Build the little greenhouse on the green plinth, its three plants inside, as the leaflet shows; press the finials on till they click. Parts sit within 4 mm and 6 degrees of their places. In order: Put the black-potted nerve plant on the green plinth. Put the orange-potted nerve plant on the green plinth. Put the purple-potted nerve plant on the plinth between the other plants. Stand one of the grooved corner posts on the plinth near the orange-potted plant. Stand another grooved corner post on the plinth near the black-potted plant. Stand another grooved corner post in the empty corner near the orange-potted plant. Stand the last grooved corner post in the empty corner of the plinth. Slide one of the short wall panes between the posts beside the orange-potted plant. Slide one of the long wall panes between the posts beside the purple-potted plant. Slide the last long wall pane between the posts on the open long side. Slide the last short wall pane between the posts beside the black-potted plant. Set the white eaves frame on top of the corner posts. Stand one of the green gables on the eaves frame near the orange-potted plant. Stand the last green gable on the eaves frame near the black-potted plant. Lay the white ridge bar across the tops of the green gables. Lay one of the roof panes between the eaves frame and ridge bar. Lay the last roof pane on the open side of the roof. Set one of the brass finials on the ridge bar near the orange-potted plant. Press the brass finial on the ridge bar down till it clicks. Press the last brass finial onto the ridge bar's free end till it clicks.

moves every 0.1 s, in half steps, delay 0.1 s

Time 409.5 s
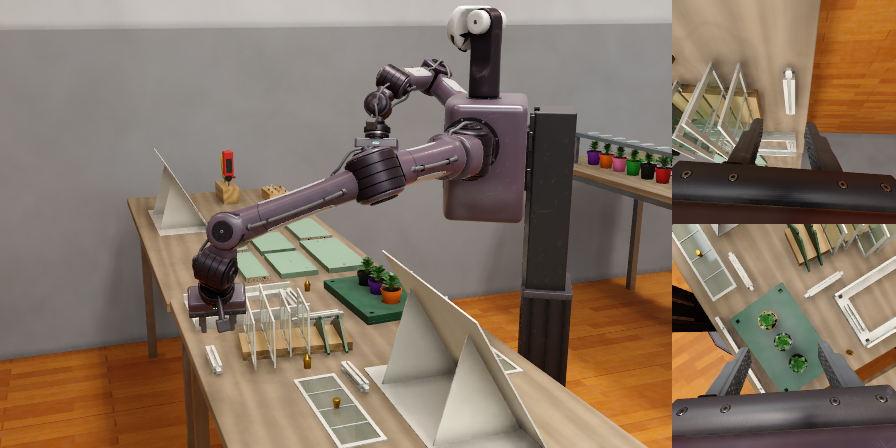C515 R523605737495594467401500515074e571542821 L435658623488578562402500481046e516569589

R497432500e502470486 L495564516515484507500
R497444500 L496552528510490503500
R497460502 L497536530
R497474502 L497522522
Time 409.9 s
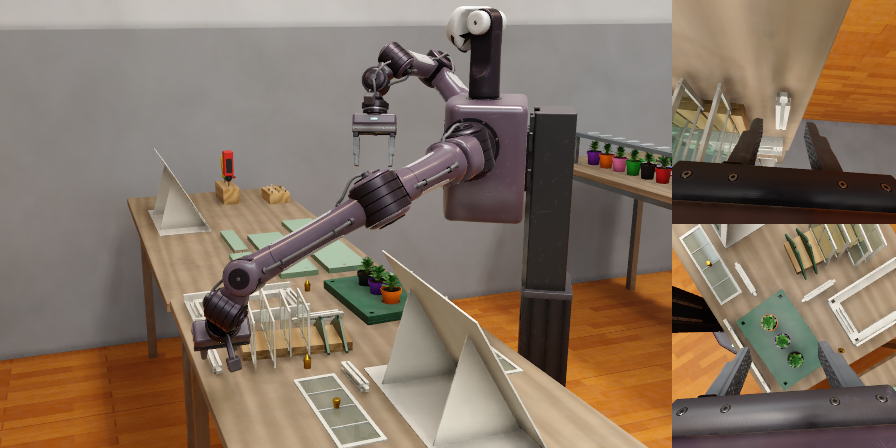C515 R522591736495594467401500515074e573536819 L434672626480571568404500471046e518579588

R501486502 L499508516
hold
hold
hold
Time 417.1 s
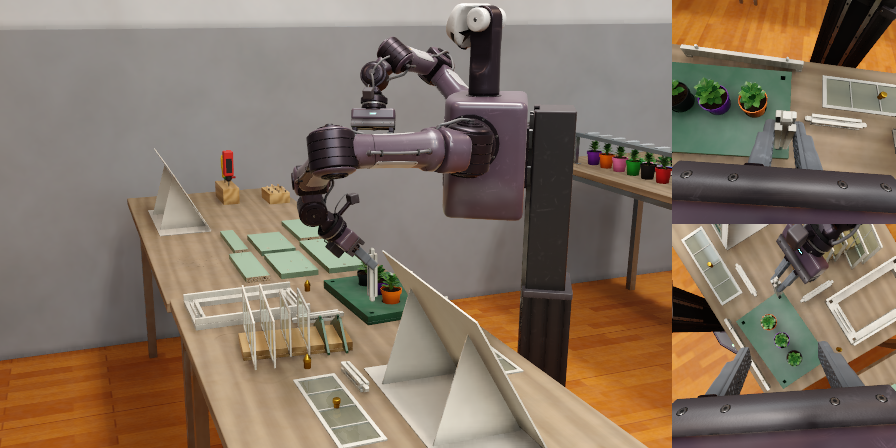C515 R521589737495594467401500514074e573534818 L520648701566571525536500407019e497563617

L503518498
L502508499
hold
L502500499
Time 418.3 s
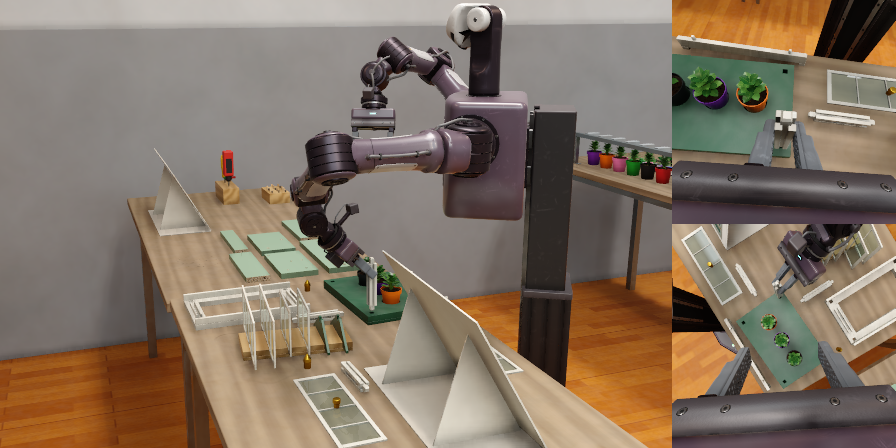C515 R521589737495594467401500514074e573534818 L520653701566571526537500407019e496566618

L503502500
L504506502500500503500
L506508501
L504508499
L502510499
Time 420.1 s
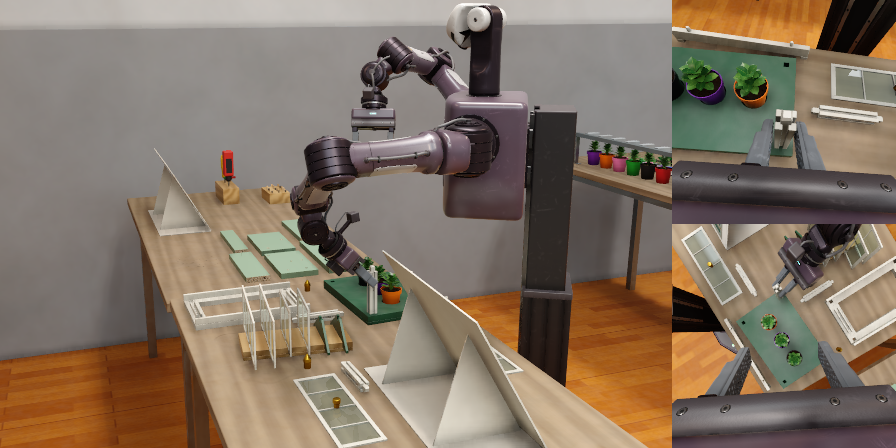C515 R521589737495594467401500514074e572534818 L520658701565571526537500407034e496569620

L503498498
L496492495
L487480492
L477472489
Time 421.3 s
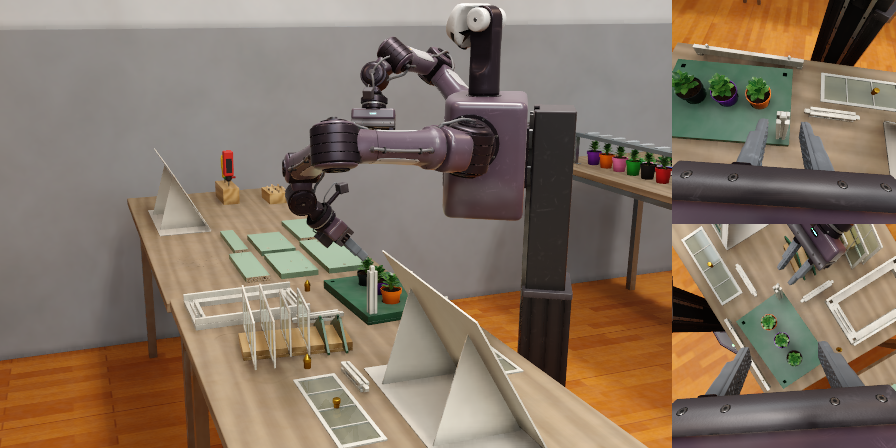C515 R522589737495594467401500514074e573534818 L514639698565571526537500407034e498559614

L506520501
L502520499
hold
hold
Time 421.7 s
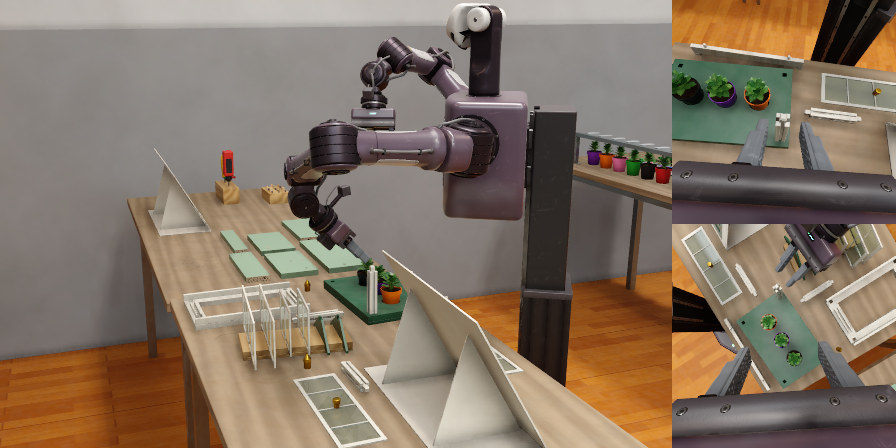C515 R521589737495594467401500514074e573534818 L514642699565571526537500407034e498561615

L504500499
hold
R502496499 L502496499e498490504
R502486499e496488498 L502486499e498480504
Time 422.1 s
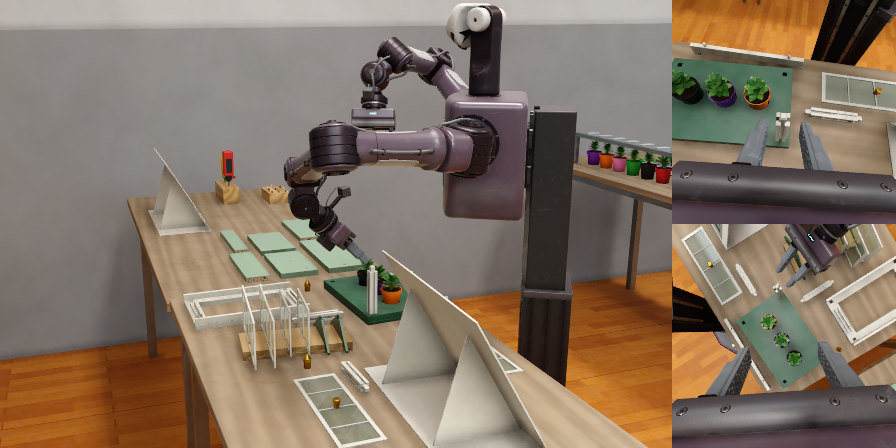C515 R522589737495594467401500514074e573534818 L515642699565571526537500407034e498561615

R502474499e496474498 L502474499e498474504
R503462498e496462498 L502462499e500464503
R504454499e496456498 L503452500e498458501
R504448499e498454497 L503446500e500454500
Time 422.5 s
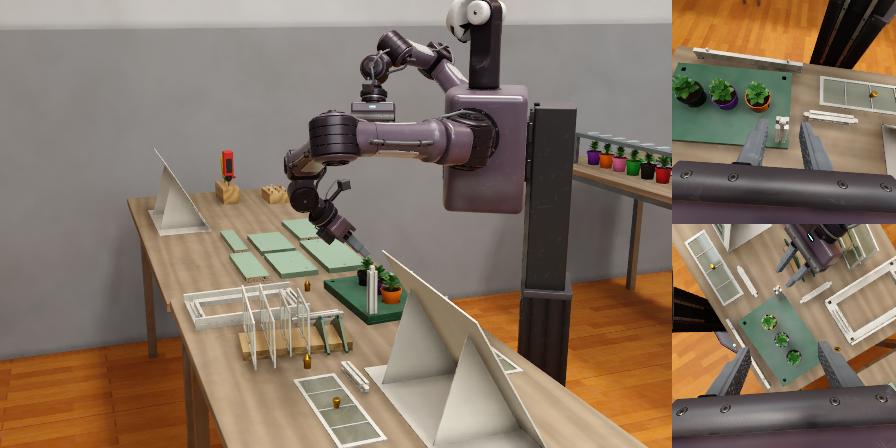C515 R521583737495594467401500514074e573529818 L515637698565571526537500407034e498555615

R502452499e496458498 L502454499e500458503
R502458499e496460498 L502460499e498460504
R502462499e496460498 L502462499e498460504
R502460499e496460498 L502460499e500460503
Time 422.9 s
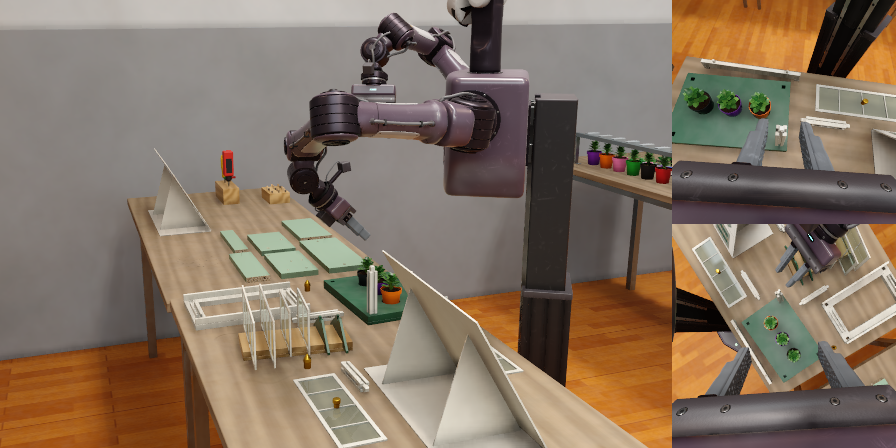C515 R521573737495594467401500514074e573519818 L515626699565571526537500407034e498545615

R503462498e496462498 L502462499e498464504
R504462499e496462498 L504462499e498464504
R504460499e496460498 L504460499e500460503
R502462499e496460498 L502460499e498460504
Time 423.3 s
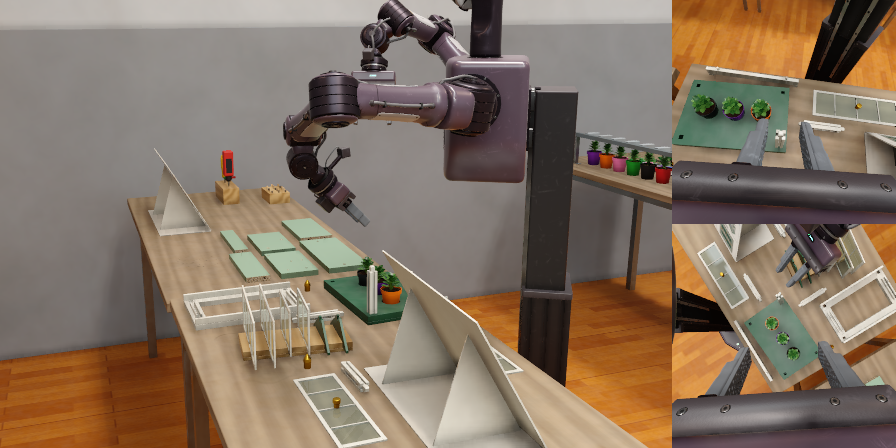C515 R521564737495594467401500514074e573511818 L515618698565571526537500407034e498536615

R502460499e496460498 L502460499e498462504
R503460498e494462499 L502462499e498462504
R503462498e494462499 L502464499e498462504
R503472500e496464501 L503470500e498464507
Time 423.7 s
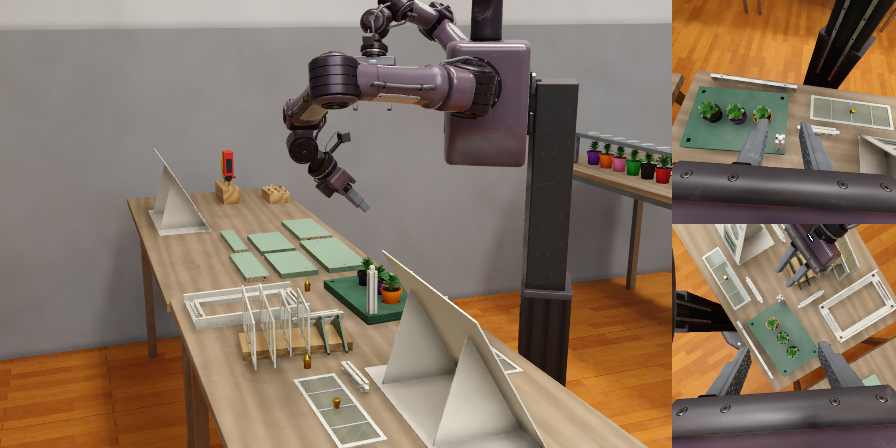C515 R521554737495594467401500514074e572500818 L515608698565571526537500407034e498525615

R503482500e497474500 L503480500e498474507
hold
hold
L502498499
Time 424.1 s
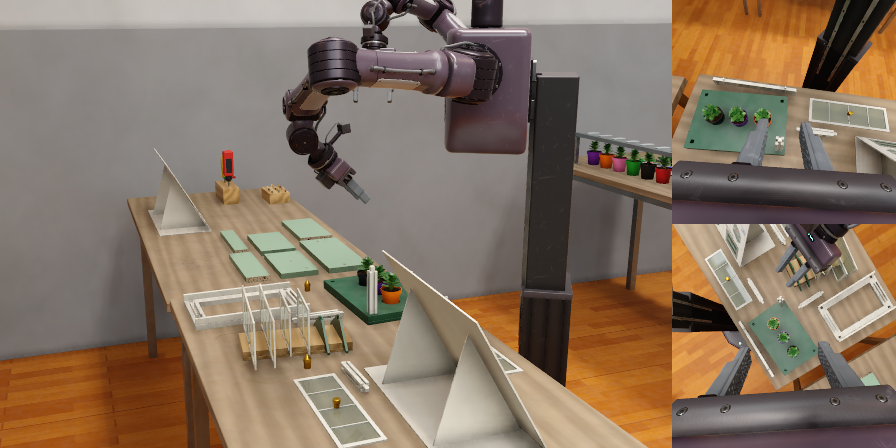C515 R522551737495594467401500514074e573497818 L515605699565571526537500407034e498522615

hold
hold
L500502483500498503500
L498510467498494504497
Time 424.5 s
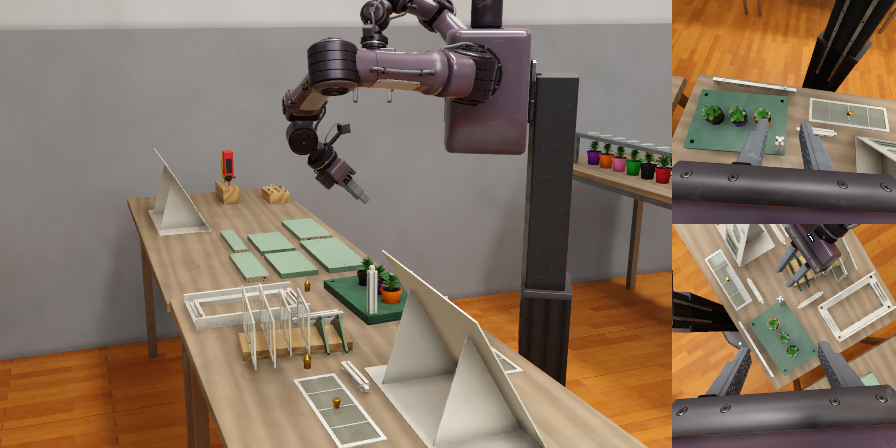C515 R521551737495594466401500514074e573497818 L514605697564572526538500407034e498522614

L495520456496488508500
L493528453493482515500
L490530456491476519500
L490532460490474520500
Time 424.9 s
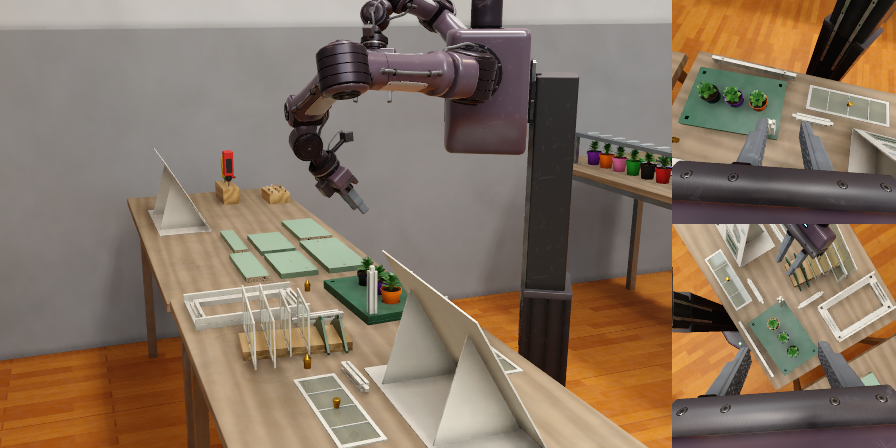C515 R521551737495594467401500514074e573497818 L513610689555578530547500412031e502523606

L491534462487472520500
L490536463484472519500
L490536463484472519500
L491536464483472517500
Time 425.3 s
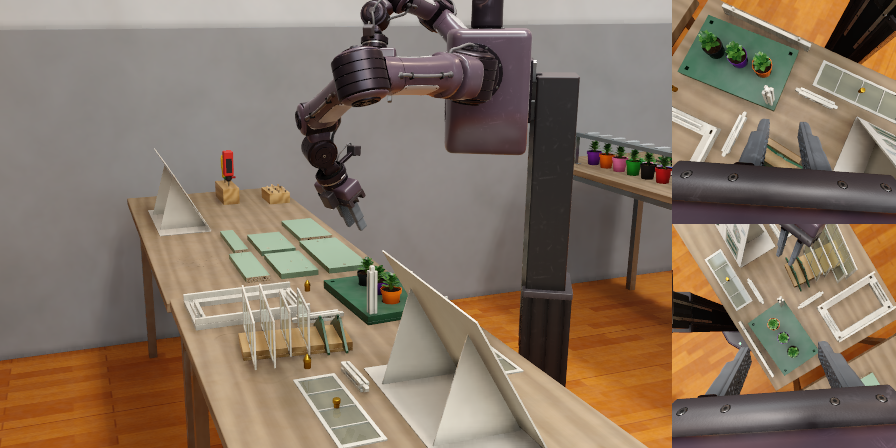C515 R521551737495594467401500514074e573497818 L509619679534589531567500426031e511526594

L491538464482472516500
L491538462482472516500e510502490
L491536462482474516500
L491536464481474514500
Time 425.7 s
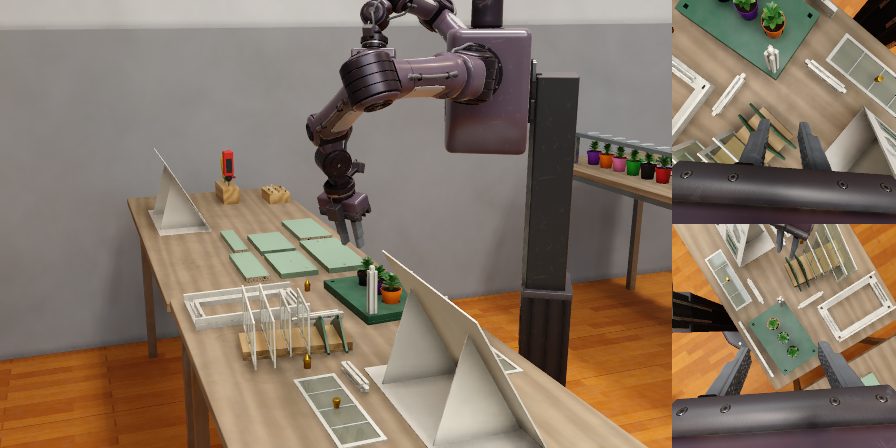C515 R521551737495594467401500514074e573497818 L507628671516596524582500442031e514527591

L493538463480472513500
L493538463478472511500
L493538463480472510500
L494538462479472508500
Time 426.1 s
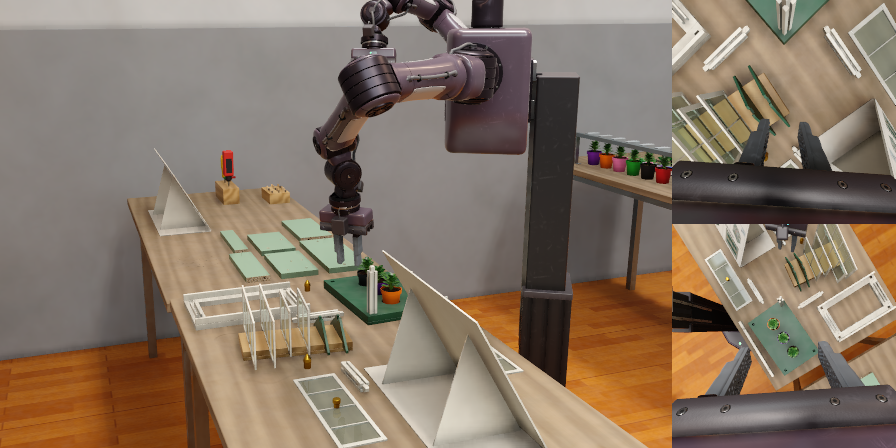C515 R521551737495594467401500514074e573497818 L505635664505599512591500459031e513529592

L494536462476472508500e481526519
L494536462476472508500
L497538462478472507500
L497538462478472504500
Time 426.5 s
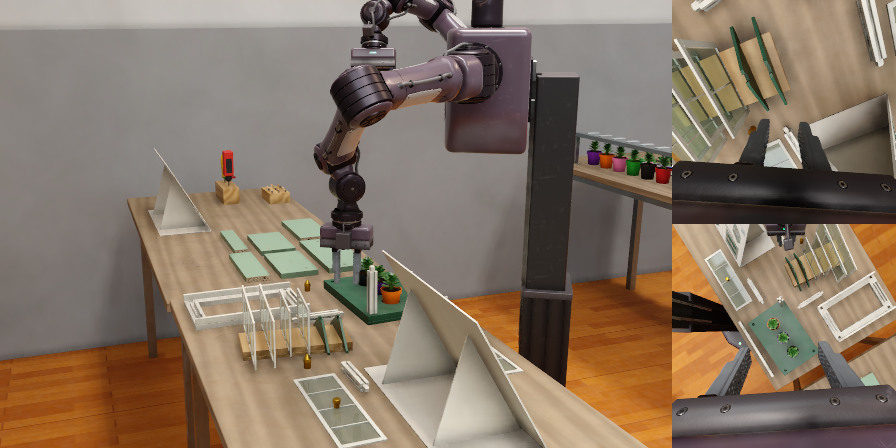C515 R521551737495594467401500514074e573496818 L503644655499600495598500480031e510534595

L497536462477472502500
L497536462477474502500
L500536463476474501500
L500536463474472499500
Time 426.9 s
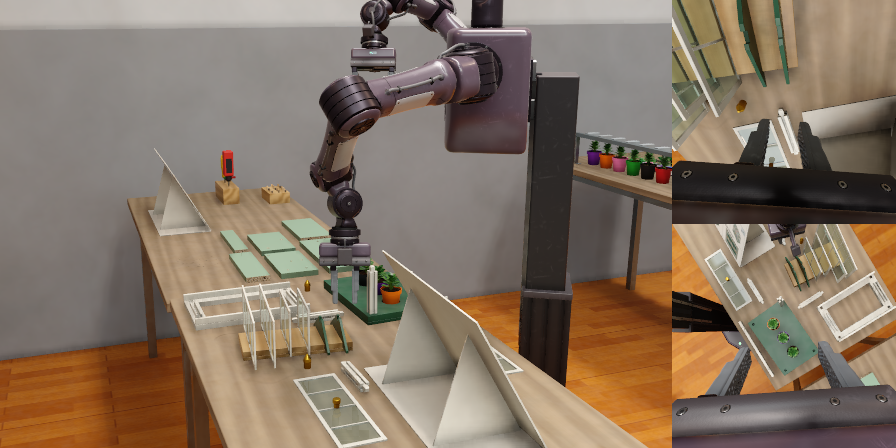C515 R521551737495594467401500514074e573496818 L502653647500597477600500501031e505539603

L498534464476472498500
L501534464478472497500
L504534465479474495500
L502536466482476496500e490530540
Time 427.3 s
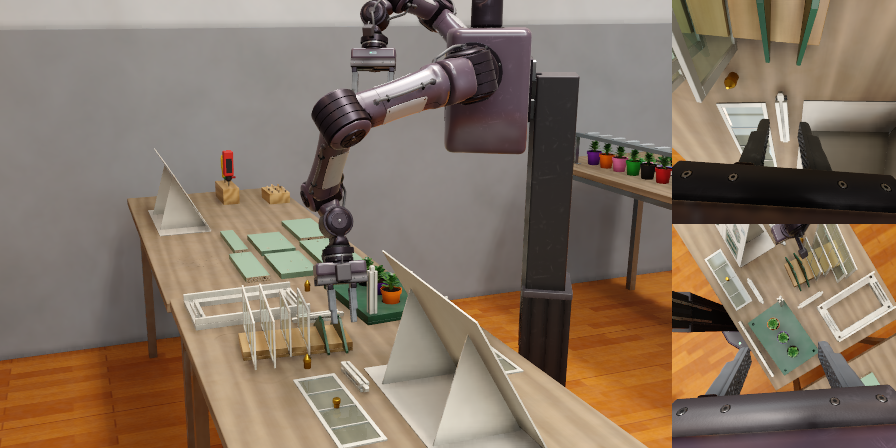C515 R521551737495594467401500514074e573496818 L502661639509592461597500522031e501546612

L503538468485482496500
L505540469490488497500
L508534474494494499500
L507524482497498500500
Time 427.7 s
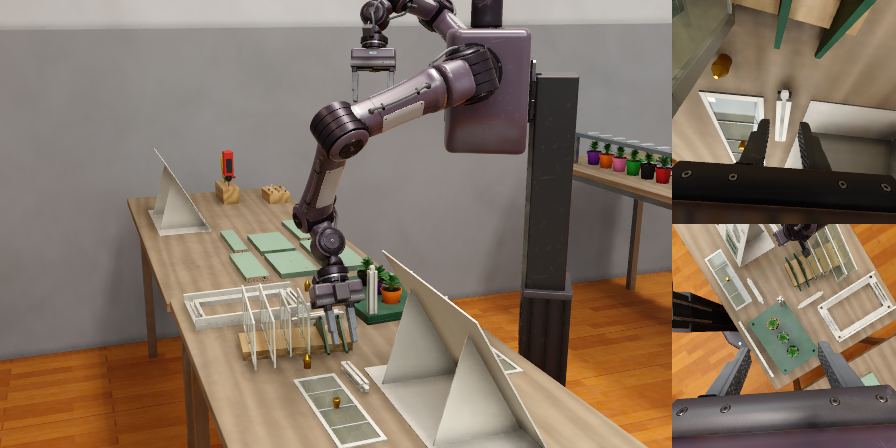C515 R521551737495594467401500514074e573497818 L502670632517587454594500535031e501553618

L504512492
hold
hold
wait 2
L501510494
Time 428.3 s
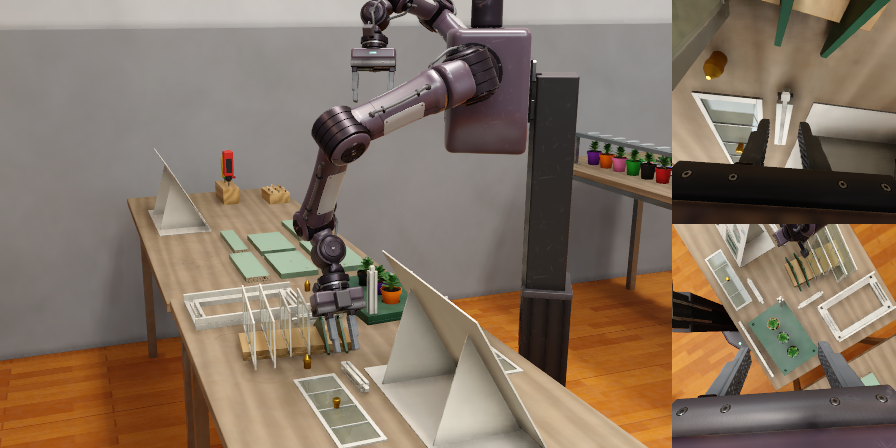C515 R521551737495594467401500514074e573497818 L503672630517587453594500535031e501555618

L503524490
L506526488
L506524488
L506522488
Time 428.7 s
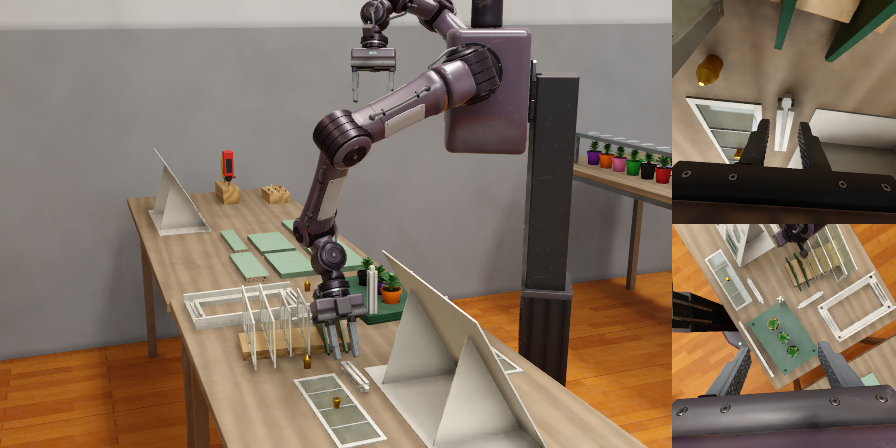C515 R521551737495594467401500514074e573497818 L503677628517587453594500535031e502558619

L506520488
L506516488e509516496
L504512492e510516493
L504506495
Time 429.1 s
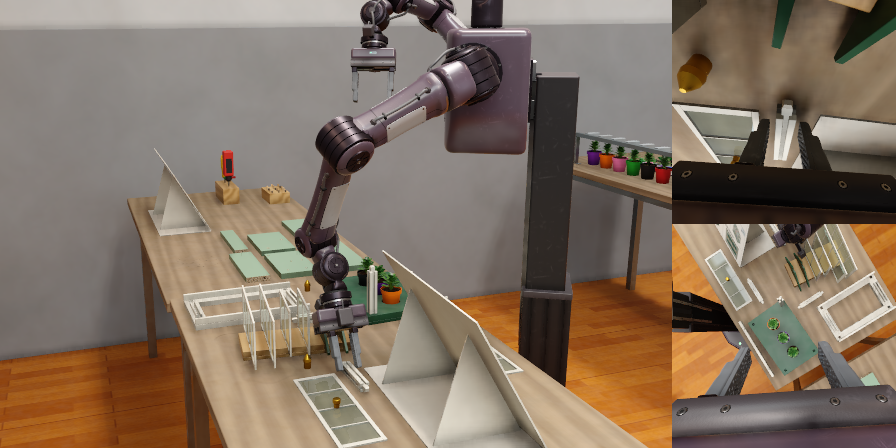C515 R521551737495594467401500514074e573497818 L504681626517587453594500535031e503560618

hold
hold
L501498502500500500469
hold
hold
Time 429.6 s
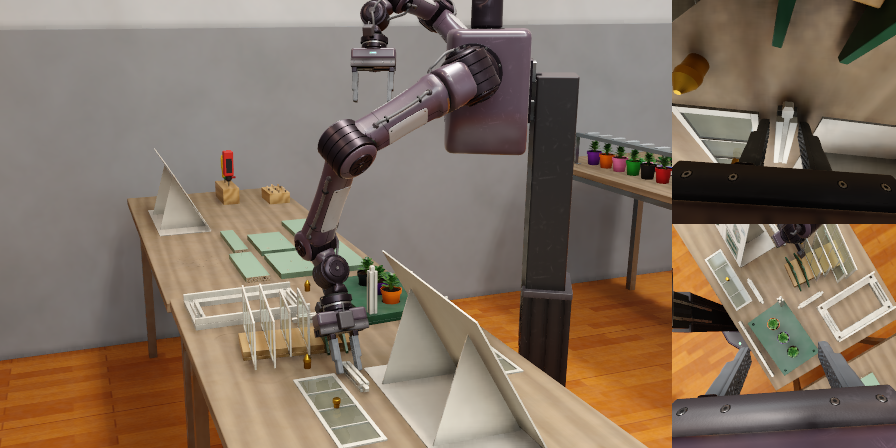C515 R521551737495594467401500514074e573497818 L504682625517587453594500535031e504561618

hold
hold
hold
L502492499
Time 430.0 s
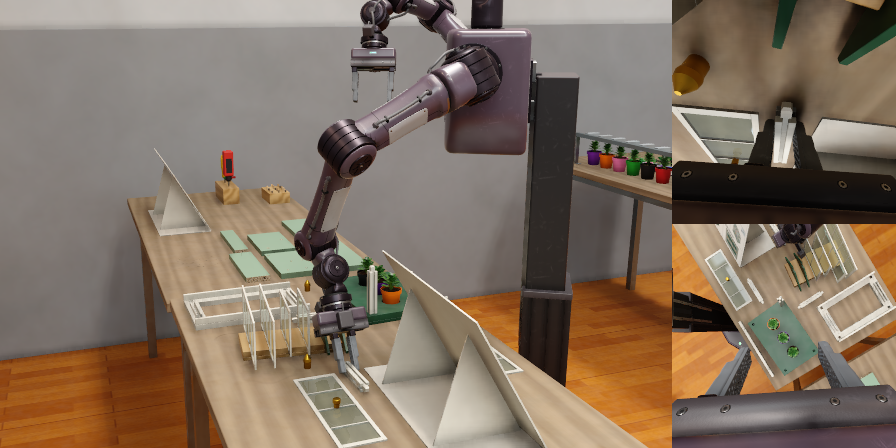C515 R521551737495594467401500514074e573497818 L504682625517587453594500535019e504561618

L503482500
L502468503
L502456506500500500500
L502450526506500501500
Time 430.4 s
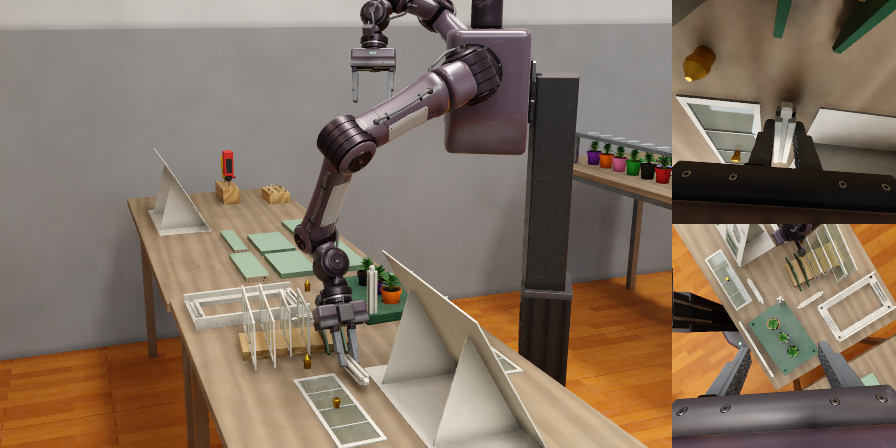C515 R521551737495594467401500514074e573497818 L504676626517587453594500535019e504557615

L500446554512500503500
L501448579520500507500
L502452593528500511500
L502456600534500512500e501472482
